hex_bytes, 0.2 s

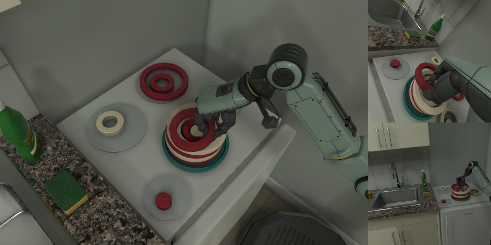R 91 607 411, 3 100 -1, -97 3 23, 3, tips 20 40 149, 21 71 150, 8 54 75, -14 52 67. Base. Camera 1614, 3 81 58, 100 -3 0

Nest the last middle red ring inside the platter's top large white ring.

6B27BC837810802840FFF800800800800800800800800800800800800800800800
